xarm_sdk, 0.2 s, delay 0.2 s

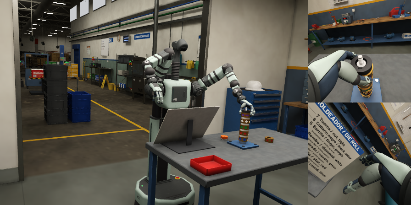R 384 -351 296, 0 0 -100, 100 0 0, 81, tips 13 -10 103, 18 89 104, 3 90 105, -11 90 102. L 601 222 220, 32 -56 -77, -87 -50 0, 53, tips 13 -6 105, 20 -70 106, 5 -72 105, -8 -34 53. Base. Camera 1774 -1180 546, -85 50 -16, 49 87 5
right.set_servo_cartesian([384.4, -350.9, 295.5, -179.9, 0.0, 90.0])
right.set_gripper_position(850)
right.move_thumb(12.5, -10.3, 103.3)
right.move_index(17.8, 89.0, 104.3)
right.move_middle(3.3, 89.6, 105.3)
right.move_ring(-10.5, 89.9, 102.2)
left.set_servo_cartesian([600.8, 221.9, 220.3, 180.0, -39.9, -60.1])
left.set_gripper_position(554)
left.move_thumb(12.7, -6.1, 104.7)
left.move_index(19.8, -70.5, 105.6)
left.move_middle(5.3, -72.0, 105.4)
left.move_ring(-8.3, -33.7, 52.7)
base.move(0.0, 0.0, 0.0)

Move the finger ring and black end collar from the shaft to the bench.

right.set_servo_cartesian([385.4, -350.6, 295.2, -179.9, 0.0, 90.0])
left.set_servo_cartesian([602.4, 222.9, 247.0, 180.0, -40.0, -60.0])
left.set_gripper_position(399)
left.move_thumb(15.7, -39.2, 97.7)
left.move_index(18.8, -56.5, 103.7)
left.move_middle(5.2, -54.8, 101.5)
left.move_ring(-8.3, -33.7, 50.7)
base.move(-0.1, 0.1, 0.0)
